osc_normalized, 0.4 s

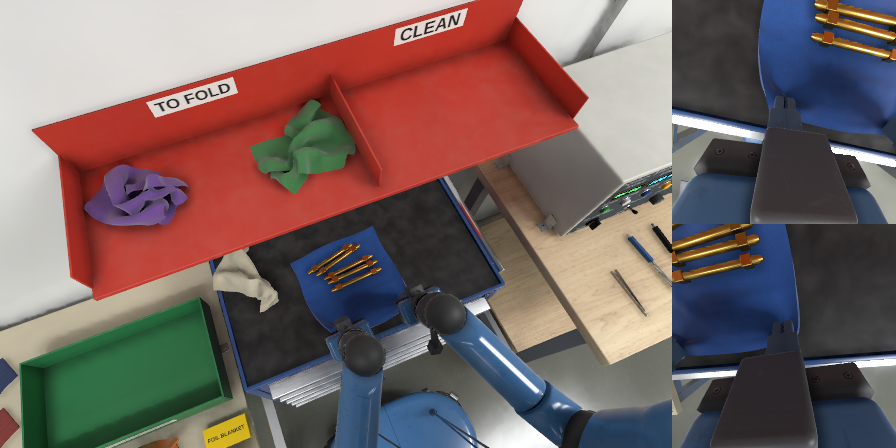R 434 -80 31, 42 3 -91, 6 -100 -1, 3. L 423 92 31, 43 3 -90, 8 -100 0, 3. Base. Camera 238 157 991, 42 -14 -90, -37 -93 -2

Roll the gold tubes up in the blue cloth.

[-0.006, -0.002, -0.011, -0.012, 0.006, 0.000, 0.50, -0.009, 0.001, -0.006, 0.000, 0.000, 0.000, 0.48, 0.000, 0.000, 0.000]
